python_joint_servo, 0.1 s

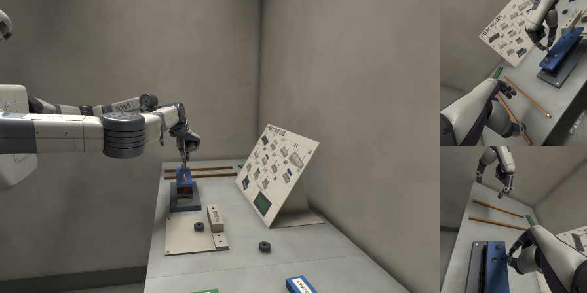R joints 86 5 -84 70 74 -55 16, 625 141 926, 3 4 -100, 62 78 5, 0, tips 15 36 124, 16 57 125, 6 44 65, -10 42 58, -21 41 52. L joints 64 65 -52 93 84 -67 -5, 593 359 944, 0 0 -100, -88 48 0, 65, tips 15 -7 124, 23 -86 126, 7 -86 125, -10 -40 66, -21 -39 59. Torso joints 621. Base. Camera 431 -903 1209, 30 93 -22, 95 -31 0
right.servo_j([1.493, 0.093, -1.469, 1.222, 1.293, -0.958, 0.274])
right.gripper.move(0.000)
right.move_thumb(0.015, 0.036, 0.124)
right.move_index(0.016, 0.057, 0.125)
right.move_middle(0.006, 0.044, 0.065)
right.move_ring(-0.010, 0.042, 0.058)
right.move_little(-0.021, 0.041, 0.052)
left.servo_j([1.117, 1.142, -0.914, 1.630, 1.460, -1.174, -0.095])
left.gripper.move(0.065)
left.move_thumb(0.015, -0.007, 0.124)
left.move_index(0.023, -0.086, 0.126)
left.move_middle(0.007, -0.086, 0.125)
left.move_ring(-0.010, -0.040, 0.066)
left.move_little(-0.021, -0.039, 0.059)
torso.move(0.621)
base.move(0.000, 0.000, 0.000)

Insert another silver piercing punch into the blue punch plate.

right.servo_j([1.485, 0.093, -1.472, 1.221, 1.288, -0.951, 0.274])
right.move_thumb(0.016, 0.043, 0.122)
right.move_index(0.017, 0.051, 0.123)
right.move_ring(-0.010, 0.042, 0.057)
right.move_little(-0.021, 0.040, 0.053)
left.gripper.move(0.064)
left.move_index(0.023, -0.087, 0.126)
left.move_middle(0.007, -0.087, 0.126)
left.move_ring(-0.010, -0.040, 0.065)
